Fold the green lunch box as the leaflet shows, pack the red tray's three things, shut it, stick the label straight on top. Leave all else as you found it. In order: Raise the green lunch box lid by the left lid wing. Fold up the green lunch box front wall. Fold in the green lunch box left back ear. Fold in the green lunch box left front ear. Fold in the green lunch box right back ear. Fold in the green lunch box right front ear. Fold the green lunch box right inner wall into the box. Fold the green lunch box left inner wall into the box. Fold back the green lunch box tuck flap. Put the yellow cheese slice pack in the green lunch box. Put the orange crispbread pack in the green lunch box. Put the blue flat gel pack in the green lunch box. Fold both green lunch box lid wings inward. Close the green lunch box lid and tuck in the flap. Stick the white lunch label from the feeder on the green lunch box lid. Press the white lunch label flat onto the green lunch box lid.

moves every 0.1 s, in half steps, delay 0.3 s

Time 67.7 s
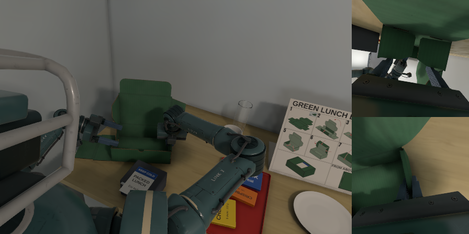C536 R510669436499594535600500501010e554603358 L460660432595531502497501600087e383658363

hold
R502516501497500498496
hold
hold
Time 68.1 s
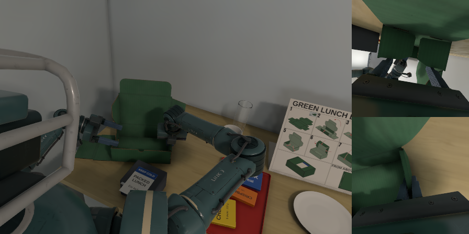C536 R510669436499594535600500501009e554603358 L460660432595531502497501600087e383658363

hold
hold
hold
R501516506513500499506
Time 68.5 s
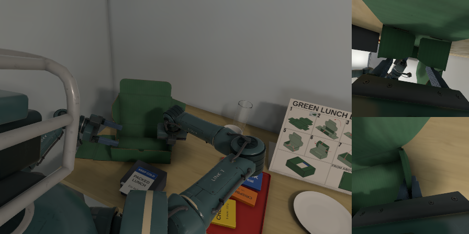C536 R510669436500594535600500501008e554603358 L460660432595531502497501600087e383658363

R503516509529500500500 L497540498
R501518513539500500506 L497530498
R502522516539498500500e520516477 L496516495
R500530510526500501500 L497498483
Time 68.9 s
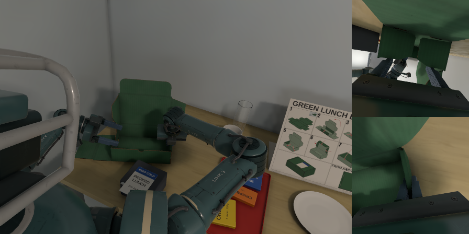C536 R510669436500591542600500501009e555603358 L460660432595531502497501600087e383658363

R502538504 L500482471
R502544501499502497500 L504472473
R503550499499504494500 L501482484
R503550499501504496506 L500496493
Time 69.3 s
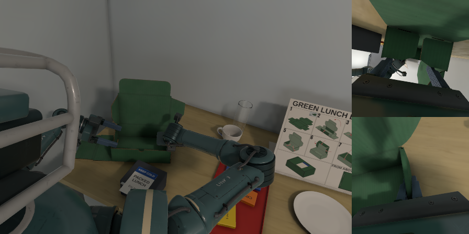C536 R510671438499579562600500501009e560606352 L459659430594534502498501600089e381659362

R502546501502504497506 L500502500
hold
hold
hold
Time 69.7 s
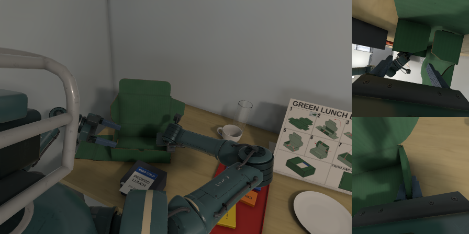C536 R510672438500580560600500501010e559606353 L459655426594534502498501600089e379660360

hold
hold
hold
L503502507
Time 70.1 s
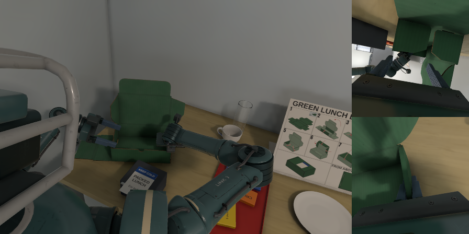C536 R510672438500580560600500501009e559606353 L459655426594534502498501600089e379660360

hold
hold
hold
R503536502 L502502504513504509497
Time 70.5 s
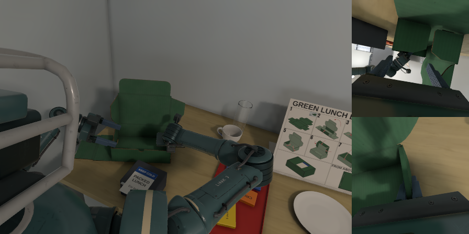C536 R510672438500580560600500501009e559606353 L460654426594534502498501600089e379660361

R503532502 L499498504528510519500
L498492506541514528500
R502530504 L498490506550518534497
L498490506552520538500
L498490506554518539497e493470522
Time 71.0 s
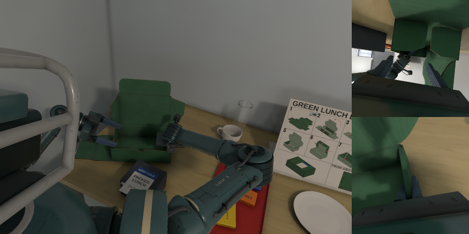C536 R510672438500580560600500501009e559606353 L460654426591540502502490600086e378658362

L497488508553518536500
L496486509553520536497
L498486511553520536500
L499488512552518538497
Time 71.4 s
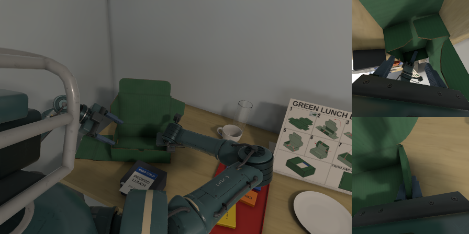C536 R510672438500580560600500501009e559606353 L459651427576564513525452584080e375649369

L499490519548518540500
L501492527546520543497
L505496535542522548500e523454523
L507498539541520550497
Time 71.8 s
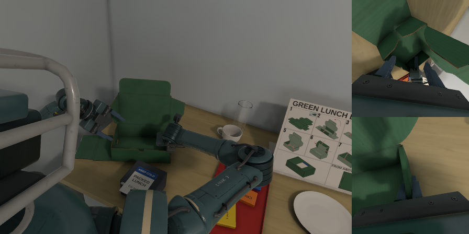C536 R510672438500580560600500501009e559606353 L459647428562573529549436559074e374644372

L509496540541520550500
L507496539540520549497
L506494538535518545500
L500494536531514540497
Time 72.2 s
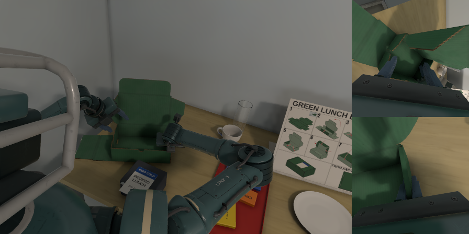C536 R510672438500580560600500501009e559606353 L460645434540579547578444528068e378633377

L470498540519508522500
L441502547507504507497
L442506553500500500500e466504496
L460508555498500499497e487504498
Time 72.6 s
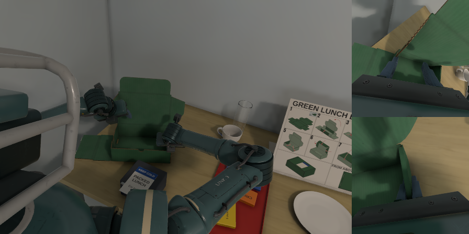C536 R510672438500580559600499500009e559606354 L461644442520574564595470504062e383624380

L468516551
L464520546500500500497
L476518535
L492512523500498500497
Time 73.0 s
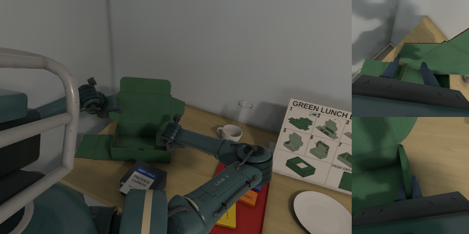C536 R510672438501580559600499500009e559606354 L450644452519573566596473501056e377624379

hold
L501506503500500500497
L493510478497500501500
R503530502 L475518452493500503497
